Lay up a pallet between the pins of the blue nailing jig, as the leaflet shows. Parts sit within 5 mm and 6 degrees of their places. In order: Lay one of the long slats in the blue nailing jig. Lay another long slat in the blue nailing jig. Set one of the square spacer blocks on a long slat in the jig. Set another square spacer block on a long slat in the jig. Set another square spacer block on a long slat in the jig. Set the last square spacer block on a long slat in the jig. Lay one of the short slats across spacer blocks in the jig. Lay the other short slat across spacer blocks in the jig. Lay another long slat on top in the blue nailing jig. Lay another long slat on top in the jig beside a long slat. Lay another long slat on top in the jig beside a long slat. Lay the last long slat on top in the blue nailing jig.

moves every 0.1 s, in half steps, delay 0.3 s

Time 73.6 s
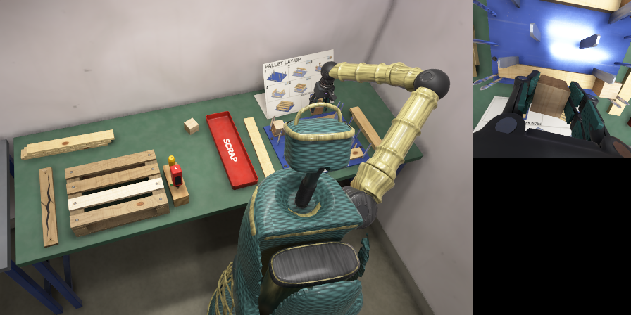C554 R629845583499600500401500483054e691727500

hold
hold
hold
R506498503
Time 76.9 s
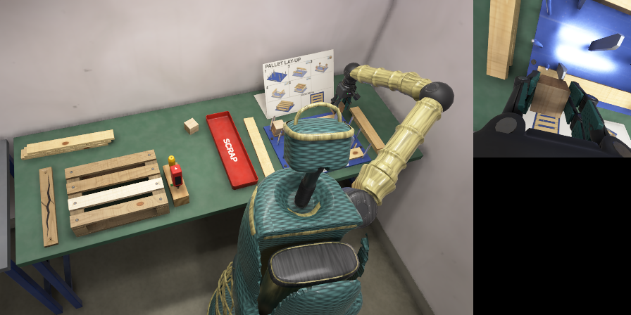C554 R661859597500600500405500468054e701744501

R498528498
R498516498500500500536
R498508498
hold
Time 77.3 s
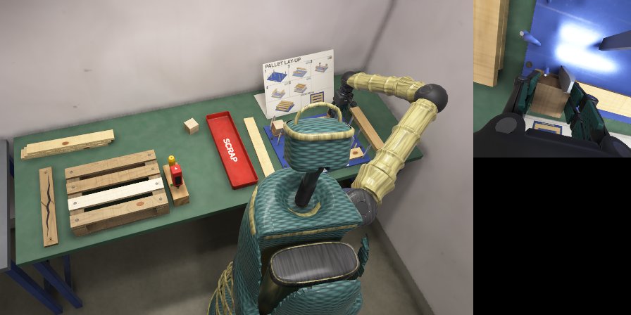C554 R661871597500600500405500468054e700748504

hold
R500498500
R506500501
R512504503
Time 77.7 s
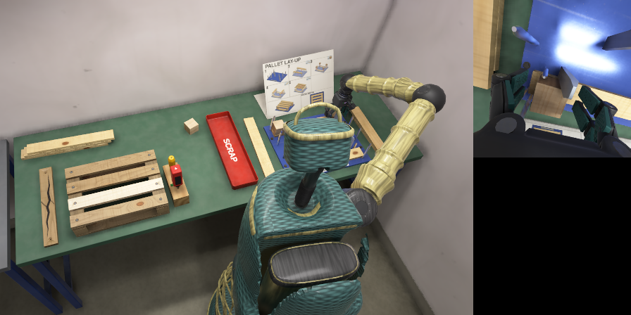C554 R661872597500600500405500469091e700749504

R513506510
R512506516
R507504521
R503500523
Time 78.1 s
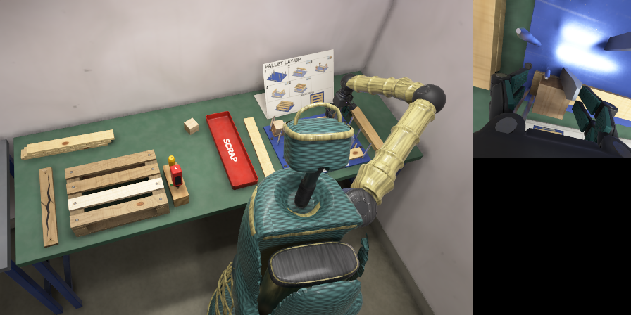C554 R663873597500600500405500468091e700750504

R506498517
R509498509e504510500
R508498503
R502498502
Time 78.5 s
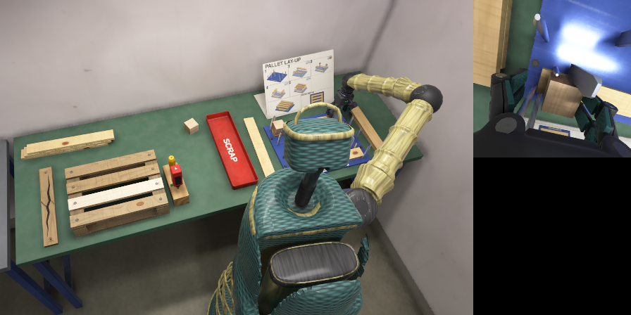C554 R664874602500600500405500469091e698752507

hold
R496500500500500500481
hold
hold
